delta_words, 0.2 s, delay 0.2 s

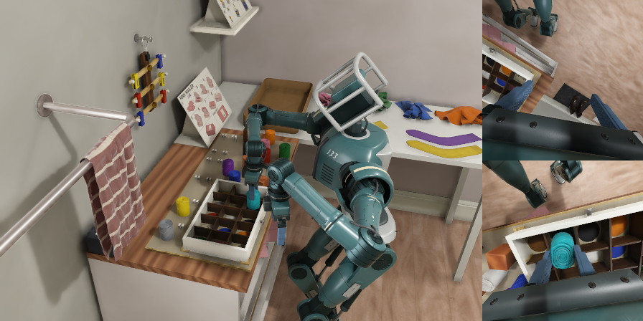R 54 1089 1453, 0 100 0, -27 1 -96, 41. L 114 919 1055, 1 100 1, 9 1 -100, 110. Base. Camera 1210, 0 54 84, 100 0 0

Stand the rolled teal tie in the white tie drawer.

R down 39 near 1 tipnear 1 close 1 L right 0
